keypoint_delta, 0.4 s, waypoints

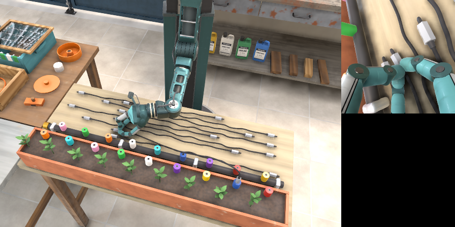R -210 964 698, -75 65 -11, 64 76 9, 0, tips 0 1 143, 10 6 150, -10 6 150. Base. Camera 982, 0 78 63, 100 0 0

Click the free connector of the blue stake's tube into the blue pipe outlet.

R507442496470466497528534505t500519484i459476453m541476453 B500500500
